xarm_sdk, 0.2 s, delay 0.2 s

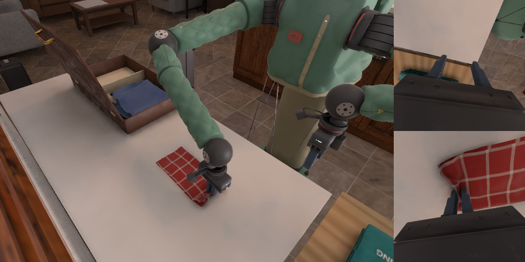R 765 87 13, 0 -4 -100, -4 -100 4, 11. L 550 297 190, 7 0 -100, -100 1 -7, 59. Base. Camera 1146 394 736, -52 -53 -67, -72 69 1
right.set_servo_cartesian([765.1, 86.5, 13.3, 177.5, -0.1, -2.6])
right.set_gripper_position(84)
left.set_servo_cartesian([550.1, 296.6, 189.7, -175.8, -0.2, -90.4])
left.set_gripper_position(452)
base.move(0.0, 0.0, 0.0)

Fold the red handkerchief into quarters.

right.set_servo_cartesian([765.2, 82.2, 11.8, 177.4, -0.1, -2.6])
right.set_gripper_position(53)
left.set_servo_cartesian([550.1, 296.9, 189.7, -175.8, -0.2, -90.4])
